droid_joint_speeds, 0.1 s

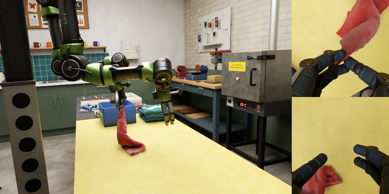R joints 34 -6 98 42 -93 78, 427 -353 963, 14 -3 -99, -39 -92 -3, 44, tips 0 -31 146, 12 30 147, -12 30 146. L joints -45 0 99 34 -103 79, 320 -82 992, 13 1 -99, -87 -48 -12, 0, tips 0 14 142, 12 1 145, -12 9 141. Torso joints 840. Base. Camera -111 -1113 1227, 49 86 -17, 86 -50 -4

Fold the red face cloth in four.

[0.00, 0.00, 0.00, 0.00, 0.00, 0.00, 0.65, 0.000, 0.000, 0.000, 0.000, 0.000, 0.000, 0.000, 0.000, 0.000, 0.18, -0.10, -0.12, -0.01, 0.03, -0.21, 1.00, 0.000, 0.000, 0.000, 0.000, 0.000, 0.000, 0.000, 0.000, 0.000, 0.000, 0.000, 0.000, 0.00]
